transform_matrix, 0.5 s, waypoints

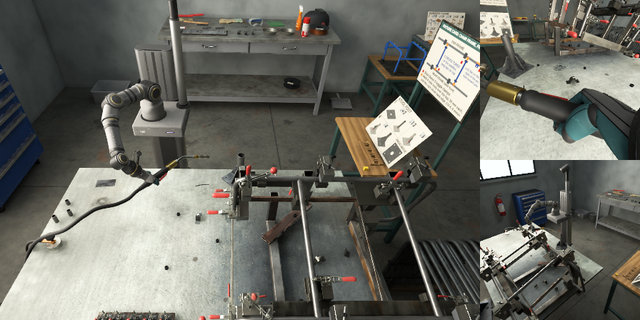R 508 102 122, -59 25 -77, 61 77 -21, 0, tips 9 36 100, 15 43 102, 3 44 102. Base. Camera 1583 496 1198, -76 1 -66, -1 100 3
matrix: -0.539 0.606 -0.585 0.508 0.592 0.767 0.249 0.102 0.599 -0.212 -0.772 0.122; gripper: 0.000; thumb: 0.009 0.036 0.100; index: 0.015 0.043 0.102; middle: 0.003 0.044 0.102
base: 0.000 0.000 0.000

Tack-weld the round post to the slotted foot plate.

matrix: -0.628 0.463 -0.625 0.519 0.495 0.858 0.138 0.099 0.600 -0.223 -0.768 0.120; thumb: 0.013 0.050 0.094; index: 0.017 0.030 0.096; middle: 0.004 0.040 0.101
